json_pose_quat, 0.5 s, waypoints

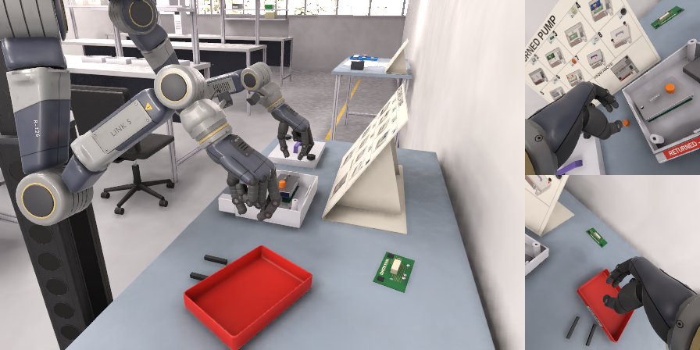R 449 -263 137, 0 0 -100, 97 -26 0, 22, tips 15 28 124, 24 65 125, 7 65 125, -10 40 66, -21 39 60. L 528 136 91, 3 -1 -100, -96 27 -3, 24, tips 15 -27 124, 24 -66 126, 6 -66 125, -10 -41 66, -22 -40 59. Base. Camera 501 -794 447, -6 91 -42, 100 7 1
{"right": {"position": [0.449, -0.263, 0.137], "rotation": [0.001, -0.794, -0.608, -0.001], "gripper": 0.022, "thumb": [0.015, 0.028, 0.124], "index": [0.024, 0.065, 0.125], "middle": [0.007, 0.065, 0.125], "ring": [-0.010, 0.040, 0.066], "little": [-0.021, 0.039, 0.060]}, "left": {"position": [0.528, 0.136, 0.091], "rotation": [0.009, -0.606, 0.796, -0.011], "gripper": 0.024, "thumb": [0.015, -0.027, 0.124], "index": [0.024, -0.066, 0.126], "middle": [0.006, -0.066, 0.125], "ring": [-0.010, -0.041, 0.066], "little": [-0.022, -0.040, 0.059]}, "base": [0.000, 0.000, 0.000]}

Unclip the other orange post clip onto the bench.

{"right": {"thumb": [0.015, 0.027, 0.124], "index": [0.024, 0.065, 0.126], "ring": [-0.010, 0.040, 0.065]}, "left": {"position": [0.504, 0.040, 0.103], "rotation": [0.009, -0.609, 0.793, -0.010], "index": [0.024, -0.067, 0.125], "middle": [0.007, -0.067, 0.125], "ring": [-0.010, -0.040, 0.066], "little": [-0.021, -0.040, 0.059]}}
